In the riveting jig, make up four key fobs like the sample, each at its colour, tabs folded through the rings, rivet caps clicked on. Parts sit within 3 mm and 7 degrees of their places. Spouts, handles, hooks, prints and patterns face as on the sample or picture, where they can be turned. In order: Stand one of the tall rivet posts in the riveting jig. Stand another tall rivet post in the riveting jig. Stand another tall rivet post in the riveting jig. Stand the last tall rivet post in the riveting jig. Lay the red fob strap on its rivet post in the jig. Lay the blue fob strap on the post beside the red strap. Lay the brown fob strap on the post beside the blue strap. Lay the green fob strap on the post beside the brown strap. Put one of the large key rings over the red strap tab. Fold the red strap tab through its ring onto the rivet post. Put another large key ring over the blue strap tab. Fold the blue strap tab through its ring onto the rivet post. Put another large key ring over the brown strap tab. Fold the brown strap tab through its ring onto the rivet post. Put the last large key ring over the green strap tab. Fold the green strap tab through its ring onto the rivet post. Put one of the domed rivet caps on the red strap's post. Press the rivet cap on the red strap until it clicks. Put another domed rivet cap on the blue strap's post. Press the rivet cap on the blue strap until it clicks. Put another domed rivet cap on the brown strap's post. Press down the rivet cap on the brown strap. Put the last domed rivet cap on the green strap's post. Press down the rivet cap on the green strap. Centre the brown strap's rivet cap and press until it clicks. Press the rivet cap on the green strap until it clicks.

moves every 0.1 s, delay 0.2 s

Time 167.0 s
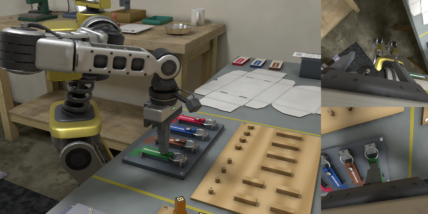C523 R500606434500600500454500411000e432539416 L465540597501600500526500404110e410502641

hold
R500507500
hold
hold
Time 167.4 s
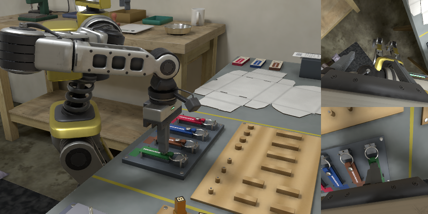C523 R500605434501600500454500411000e431539416 L465540597501600501526500404110e410502641

hold
R499506499
R499505499
hold
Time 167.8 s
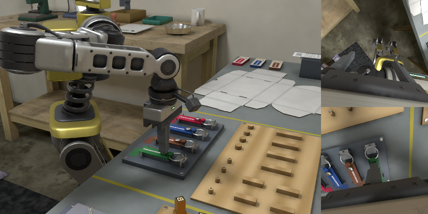C523 R500605434500600500454500411000e431539416 L465540597501600501526500404110e410502641

hold
R500504500
R500503500
hold
hold
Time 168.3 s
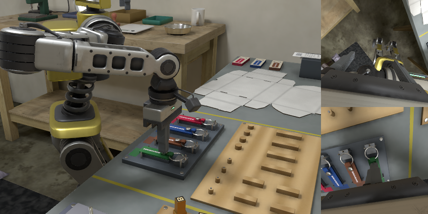C523 R500605434500600500454500411000e431539416 L465540597501600501526500404110e410502641

hold
R500505501
R501511502
R501517503501500501500
R501517503
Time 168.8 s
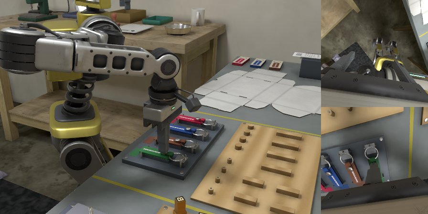C523 R500605434500600500454500411000e432538416 L465540597501600501526500404110e410502641

R500517503502499502500
hold
hold
R499517499
